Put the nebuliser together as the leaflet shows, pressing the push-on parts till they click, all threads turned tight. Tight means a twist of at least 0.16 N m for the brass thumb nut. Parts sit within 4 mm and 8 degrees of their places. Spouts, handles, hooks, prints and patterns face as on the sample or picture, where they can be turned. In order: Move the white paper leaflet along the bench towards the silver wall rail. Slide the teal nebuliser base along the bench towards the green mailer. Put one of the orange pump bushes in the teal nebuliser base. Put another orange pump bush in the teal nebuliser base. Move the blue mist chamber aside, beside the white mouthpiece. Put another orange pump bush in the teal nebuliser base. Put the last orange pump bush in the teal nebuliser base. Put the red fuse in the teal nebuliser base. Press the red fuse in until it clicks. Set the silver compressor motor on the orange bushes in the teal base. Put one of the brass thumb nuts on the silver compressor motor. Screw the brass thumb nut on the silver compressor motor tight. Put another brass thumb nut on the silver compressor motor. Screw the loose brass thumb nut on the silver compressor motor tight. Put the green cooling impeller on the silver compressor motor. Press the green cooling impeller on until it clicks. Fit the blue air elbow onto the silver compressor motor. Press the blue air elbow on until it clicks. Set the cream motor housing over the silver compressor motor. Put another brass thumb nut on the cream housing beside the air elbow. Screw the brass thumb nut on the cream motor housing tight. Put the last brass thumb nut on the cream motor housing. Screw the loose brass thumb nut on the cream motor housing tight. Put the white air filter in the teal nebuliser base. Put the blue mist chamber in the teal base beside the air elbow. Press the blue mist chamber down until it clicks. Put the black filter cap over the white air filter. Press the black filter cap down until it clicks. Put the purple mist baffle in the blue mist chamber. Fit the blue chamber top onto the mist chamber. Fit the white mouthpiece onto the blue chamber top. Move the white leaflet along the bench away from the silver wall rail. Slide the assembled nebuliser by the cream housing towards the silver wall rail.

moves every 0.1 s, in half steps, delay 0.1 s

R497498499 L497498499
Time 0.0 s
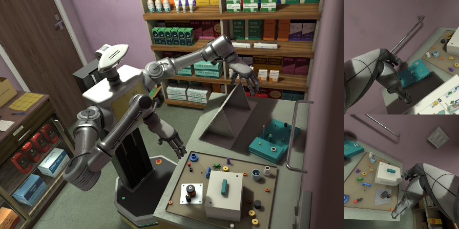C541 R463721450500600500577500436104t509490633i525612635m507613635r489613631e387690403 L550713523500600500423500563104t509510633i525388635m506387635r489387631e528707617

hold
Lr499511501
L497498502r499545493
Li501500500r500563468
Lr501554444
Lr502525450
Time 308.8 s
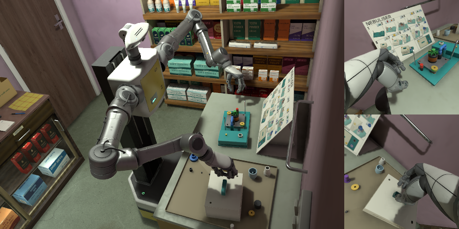C541 R513756431500600500597500476027t515529635i526572635m507572635r489543571e404691414 L550768594489593464417511554032t515473634i526425635m507425635r489456571e502693701

R489516466
R494512485
hold
hold
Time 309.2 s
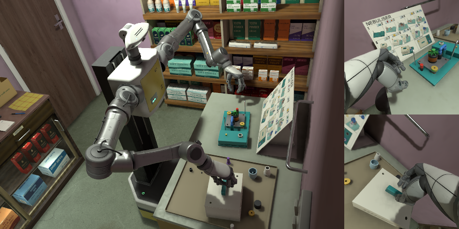C541 R511759425500600500597500475027t515529635i526572635m507572635r489543571e401690414 L550768594489593465417511554032t515473634i526425635m507425635r489456571e502693701

hold
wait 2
R499498503
hold
hold
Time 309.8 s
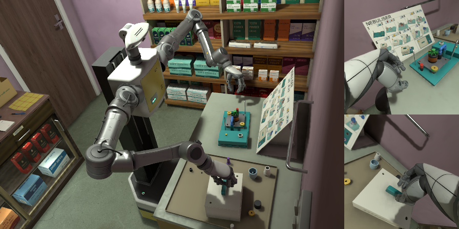C541 R512759425500600500597500475027t515529635i526572635m507572635r489543571e401690414 L550768594489593465417511554032t515473634i526425635m507425635r489456571e502693701

hold
R501514502
R501530502t501504500i500498500m500499500
R501536502500502500500t501507500i500495500m500495500
R498528501
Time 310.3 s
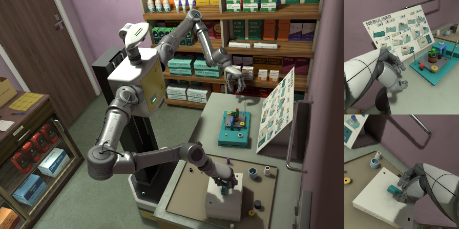C541 R512763425500600500597500475024t515531635i526571635m507571635r489543571e402692414 L550768594489593465417511554032t515473634i526425635m507425635r489456571e502693702

R498514501t501506500i500495500m500495500
R498504501500498500500t500500499i500495500m500495500
R498500501t501509497i499496499m500497499r500500499
Rt502518493i498493497m499493496r500500497
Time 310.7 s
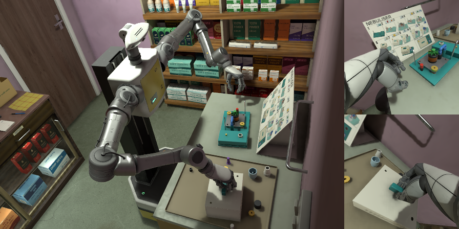C541 R512766425500600500597500475015t516535635i526566636m507567636r489543571e402694414 L550768594489593465417511554032t515473634i526425635m507425635r489456571e502693701

Rt503527490i498490496m499491495
Rt503525490r500500497
R498496501t502524491m500490496r500500497
R500482504t502523491r500500497
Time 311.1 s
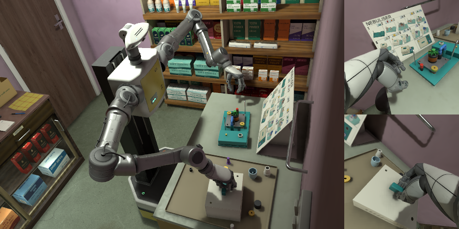C541 R512766425500600500597500475012t516537634i525566635m507566634r489543567e402694414 L550768594489593465417511554032t515473634i526425635m507425635r489456571e502693701

R502464510t502523491i498489496r500500497
R507448530t502523491r500501497
R511440552t502523491r500501497
R518440577t502523491r500501497
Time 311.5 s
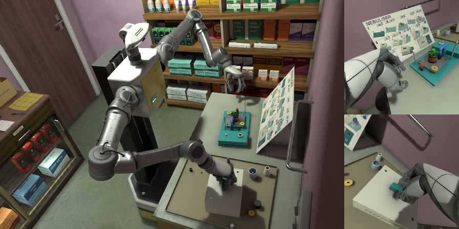C541 R513759429500600500597500475012t516538634i525566635m507566635r489544563e402692414 L550768594489593465417511554032t515473634i526425635m507425635r489456571e502693701

R523442592t502523491r500501498
R525446602t501523491m499489495e562498500
R526450604t501523491r500502499
R524456606t501523491
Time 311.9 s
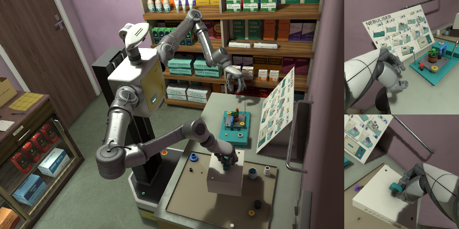C541 R518748448500600500597500475012t516538634i525566635m507566635r489545561e411691414 L550768594489593465417511554032t515473634i526425635m507425635r489456571e502693701

R525460608t501523492
R525464608t501523492
R525464608t501523491
R526466610t501523491e607502529
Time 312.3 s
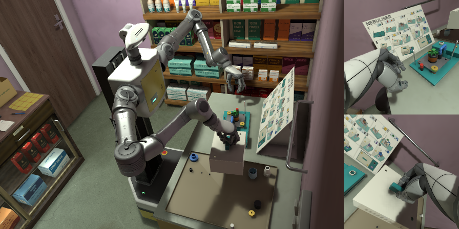C541 R523741467500600500597500475012t516538634i525566635m507566635r489547560e428693416 L550768594489593465417511554032t515473634i526425635m507425635r489456571e501693701

R527468612t501522491e609496536
R527472612t501522491e610494544
R526474610t501522491e610494555
R526478610t501522491e606490561
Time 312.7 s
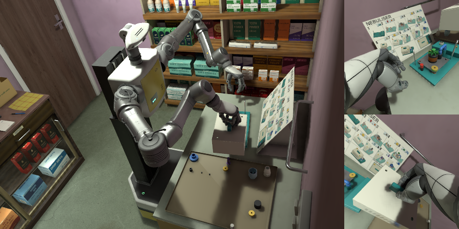C541 R529736489500600500597500475012t516538634i525566635m507566635r489547560e451693423 L551768594489593465417511554032t515473634i526425635m507425635r489456571e501693701

R526480610t501522492
R526482610t501522492
R526484610t501522492
R524488611t501522491
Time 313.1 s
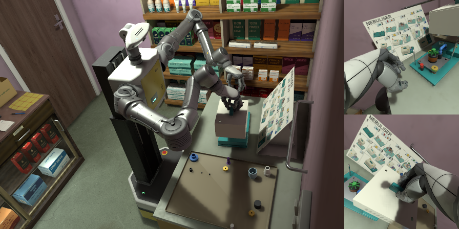C541 R535732512499600500597501475012t516538634i525566635m507566635r489547560e472691437 L551769594489593465417511554032t515473634i526425635m507425635r489456571e501693702

R524494611t500522491e578494590
R525504608501500497500t500522491e570498591
R522512600t500522492e560506587
R517522581t500522492e546514572
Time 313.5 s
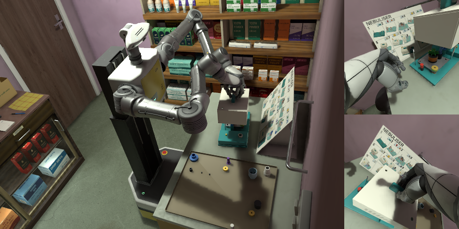C541 R541732537500600500597500475012t516538634i525566635m507566635r489547560e488689456 L551768594489593465417511554032t515473634i526425635m507425635r489456571e501693701

R512530560t500522492e532516557
R506534532t500522492e517524530
R500532513502500499500t500522491i499489496e508528516
R499518503t500522491e503516507
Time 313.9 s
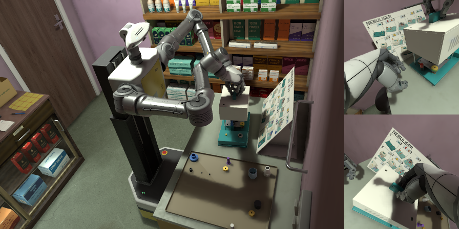C541 R544738549500600500597500475012t516538634i525566635m507566635r489547560e496692468 L551768594489593464417511554032t515473634i526425635m507425635r489456571e502693701

R497508499t500522492
Rt500522492
Rt500522492
Rt500522492
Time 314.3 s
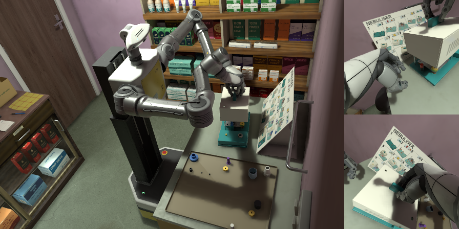C541 R544741549500600500597500475012t516538634i526566635m507566635r489547560e496694468 L551768594489593464417511554032t515473634i526425635m507425635r489456571e501693702

Rt500522491
R497498497t500522491
R496498495t500522491
Rt500522492
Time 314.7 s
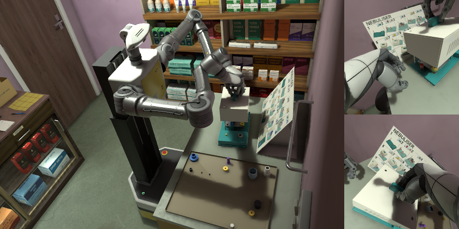C541 R544741549500600500597500475012t516538634i526566635m507566635r489547560e496694468 L551769594489593464417511554032t515473634i526425635m507425635r489456571e501693702

Rt500522492
Rt500522492
Rt500522492
R496500500497502499500t500522491
R494510502t500522491
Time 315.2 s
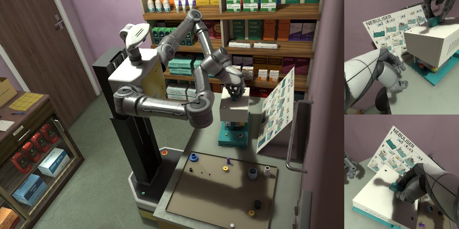C541 R544741548500600500597500475012t516537634i526566635m507566635r489547560e496694468 L551768594489593464417511554032t515473634i526425635m507425635r489456571e501693702

R493520503497502497500t499522491
R494526502t499522492
R496526500t499522492
R497526499t499522492e503512501
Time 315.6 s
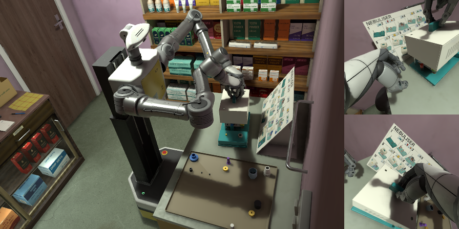C541 R543745549501600498596498474012t516538634i526566635m507566635r489547560e496697469 L551769594489593464417511554032t515473634i526425635m507425635r489456571e501693701

R497528499t499522492
R497528499t499522491
R496530500t499522491
R497526499t499522491
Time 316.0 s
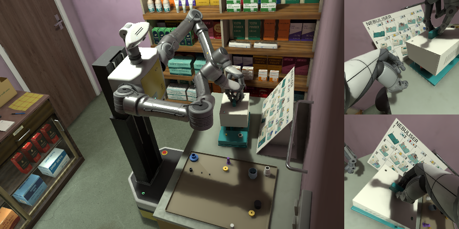C541 R543750549501600498596498474012t516537634i526566635m507566635r489547560e496700469 L551768594489593464417511554032t515473634i526425635m507425635r489456571e502693701

R497524499t499522492
R497520499t499522492
R497512499t499522492
Rt499522492
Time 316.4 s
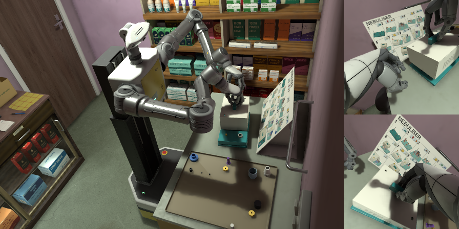C541 R543756549501600498596498474012t516538634i526566635m507566635r489547560e496704469 L551769594489593464417511554032t515473634i526425635m507425635r489456571e502693701

Rt499522492
R496496500t499522492
Rt499522491
Rt499522491
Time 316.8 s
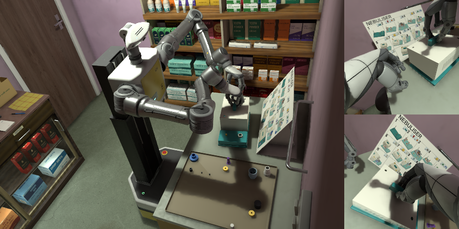C541 R543758549501600498596498474012t516537634i526566635m507566635r489547560e496704469 L551768594489593464417511554032t515473634i526425635m507425635r489456571e502693701

R497498499t499522491
R499500498t499522492
R499504496t499521492
R499506496t499521492m499489494
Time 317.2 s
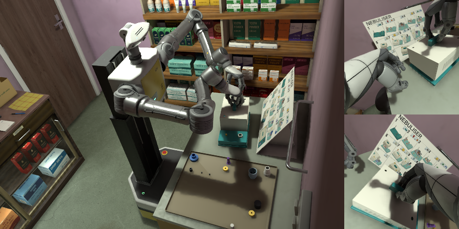C541 R543758549501600498596498474012t516538634i526566635m507566635r489547560e496705469 L551768594489593464417511554032t515473634i526425635m507425635r489456571e502693701

R497506499t499522492
R497504499t499522492
R497506499t499522492m499489495
R497506499t499522492
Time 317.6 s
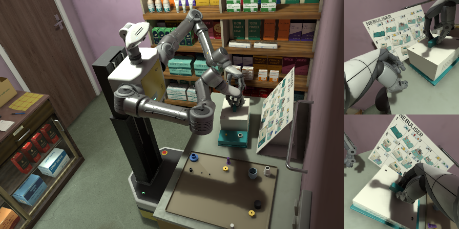C541 R543760548501600498596498474012t516537634i526566635m507566634r489547560e496706469 L551768594489593464417511554032t515473634i526425635m507425635r489456571e502693701

R497504499t499522491
R497504499t499522492
R497504499t499522492
R497506499t499522492
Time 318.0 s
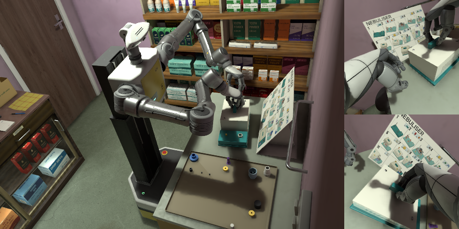C541 R544762548501600498596498474012t516537634i526565635m507566634r489547560e496707469 L551768594489593464417511554032t515473634i526425635m507425635r489456571e502693701

R497506499t499522492
Rt499522491
Rt499522491
R497502499501500502500t499522492
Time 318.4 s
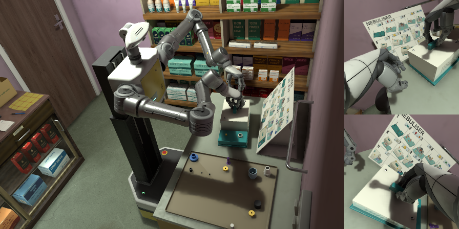C541 R544762548502600498596498474012t516537634i526565635m507566634r489547560e496708469 L550768594489593464417511554032t515473634i526425635m507425635r489456571e502693701

Rt499522492
Rt499522492
R497504499t499517494i499492497m499492496
R497502499t499506498i500497499m500497499
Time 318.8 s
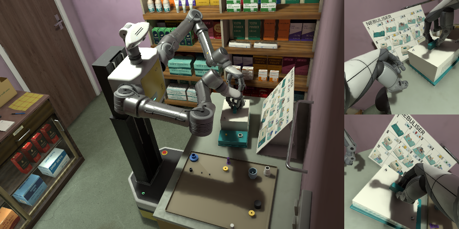C541 R544763548501600499596499474012t516537634i526565635m507566634r489547560e496708469 L551769594489593464417511554032t515473634i526425635m507425635r489456571e502693701

R497496499t500499500i500501500m500501500
R497494499
Ri500501500m500501500
Rt500499500i500501500
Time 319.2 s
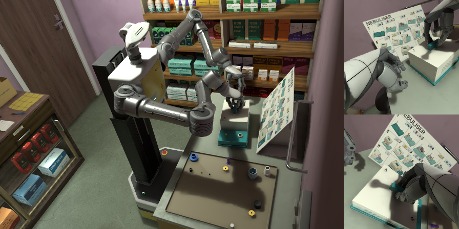C541 R544763548501600499596499474016t516535634i526567635m507567635r489547560e496708469 L551769594489593464417511554032t515473634i526425635m507425635r489456571e502693701

Rt500498500i500503500m500503500
Rt499496500i500503500m500503500
Rr500499501
R497496499r500498505
R497484497500498500500t499495500i499504500m500504500r500499506e499486498
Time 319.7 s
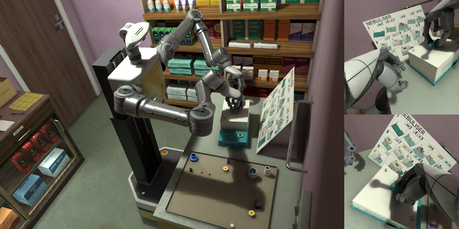C541 R544762548501600499596499474023t515532634i526570635m507570635r489546560e496708469 L550768594489593464417511554032t515473634i526425635m507425635r489456571e502693701

R495472491t499494500i499506500m500506500r500499506e496478489
R489468476500496500500r500499506e491474476
R481472456500494500500
R477476432500490500500r500499503
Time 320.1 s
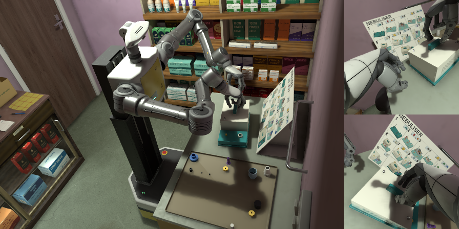C541 R543759547501600499597499475032t515527634i525575635m507575635r489545567e495704466 L551768594489593464417511554032t515473634i526425635m507425635r489456571e502693701

R472482412500488500500t500499500
R465494400500484500500e427494401
R465500396500484500500e416492399
R465508394501484502500e406492403
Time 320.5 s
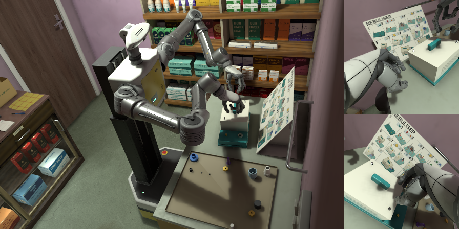C541 R538755530501600499599499484036t514525634i525576635m507577635r490543571e484702449 L550768594489593464417511554032t515473634i526425635m507425635r489456571e502693701

R463516394501484502500e401498411
R465516394501484502500
R465520395500484500500
R464528398500484500500
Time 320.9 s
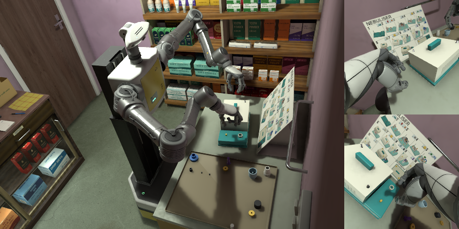C541 R531757509501600499600499495036t514525634i525576635m507577635r490543571e464701430 L551768594489593464417511554032t515473634i526425635m507425635r489456571e502693702

R464530398501486502500
R467536399501486502500e392488457
R468542401500486500500
R470550409500486500500
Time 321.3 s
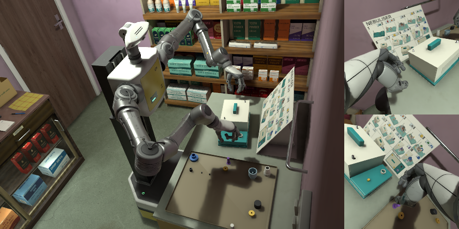C541 R525763490500600499600500505036t514525634i525576635m507577635r490543571e441700419 L550768594489593464417511554032t515473634i526425635m507425635r489456571e502693702

R471558417500488500500
R477564434500490500500
R483564453500492500500
R490554472
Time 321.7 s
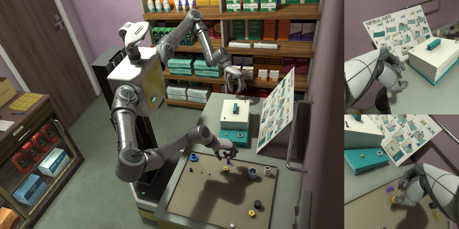C541 R519776471500600500599500515036t514525634i525576635m507577635r490543571e426701415 L550768594489593464417511554032t515473634i526425635m507425635r489456571e502693701

R494542489
R497522499
hold
hold
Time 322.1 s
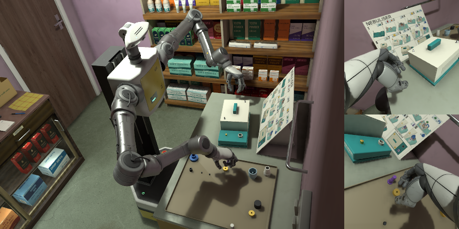C541 R518785467500600500598500517036t514525634i525576635m507577635r490543571e423706415 L550768594489593465417511554032t515473634i526425635m507425635r489456571e502693701

R498498501
hold
hold
hold
R499498503
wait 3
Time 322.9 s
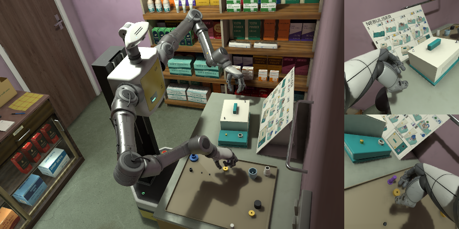C541 R518785468500600499599500517036t514525634i525576635m507577635r490543571e424706415 L550768594489593465417511554032t515473634i526425635m507425635r489456571e502693701

R501512502
R501524502502500499500t500501500m500499500
R501528502t501505500i500496500m500496500
R500520500t501508500i500493500m500492500e510510503
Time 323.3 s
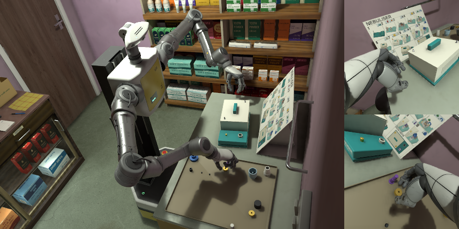C541 R518788468500600500599500517035t514525634i525576635m507576635r490543571e424708415 L550768594489593465417511554032t515473634i526425635m507425635r489456571e502693701

R498512501i500493500
Rt500504499i500499500m500499500
Rt501508498i500497499m500497499r500500497
Rt501512497i499496499m499495498
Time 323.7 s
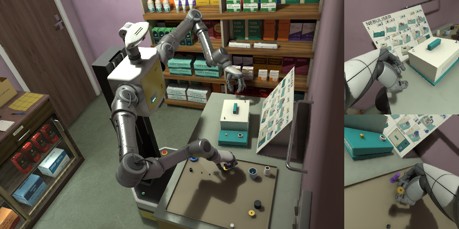C541 R518790468500600500599500517022t516532634i525570635m507570635r490543571e425710415 L550768594489593465417511554032t515473634i526425635m507425635r489456571e502693701

Rt500510497r500500497
Rt500509498i500496499r500500497
R498496501t500504499i500498500m500496499r500500497
R498482501t499504500r500500497
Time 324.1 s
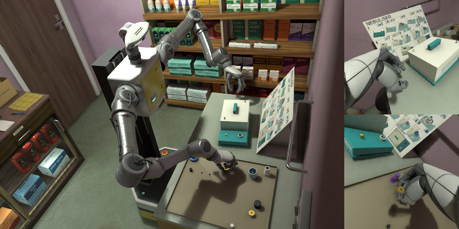C541 R518790468500600500599500517018t516535633i525568635m506570635r490543567e425710415 L550768594489593465417511554032t515473634i526425635m507425635r489456571e502693701

R499464503500498500500t499505499r500501497
R499450509500496500500t500506498i500497499m500495498r500501497
R500444517500494500500t500507498m500495499r500501497
R502440529500492500500t500507498
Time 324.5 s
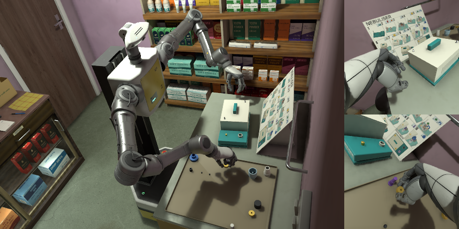C541 R518783469500600500598500519018t516535634i525568635m506569635r490544563e425706415 L550768594489593465417511554032t515473634i526425635m507425635r489456571e502693701

R504440539500488500500t500507499r500501498
R507440559501482502500t500507498
R509440576501476502500t500507498r499502499
R509444588500472500500t500507498
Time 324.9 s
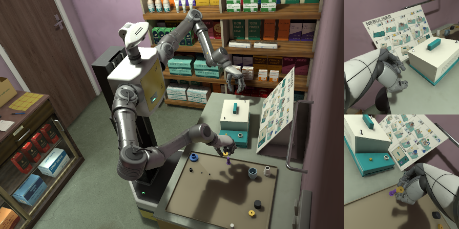C541 R520773477500600500596500527018t516534634i526568635m507569635r489545561e428699415 L550768594489593465417511554032t515473634i526425635m507425635r489456571e502693701

R510448596500470500500t499507498m500495498e567474520
R512456600500470500500t499507498e579472528
R512462602500468500500t499508498
R513468604500466500500t499507498
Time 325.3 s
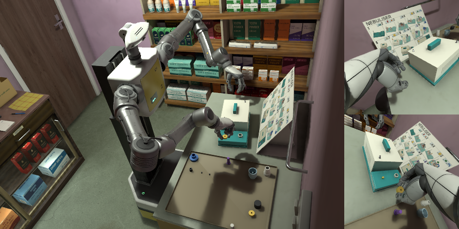C541 R522762498500600500588500548018t516535634i526568635m507569635r489547560e442693419 L550768594489593465417511554032t515473634i526425635m507425635r489456571e502693701

R514474606502466499500t499508498m500494498
R511482605502468499500t499508498m500495498
R510486601502468499500t499508498
R509494588500472500500t499510497i499497499m500494497e571492548
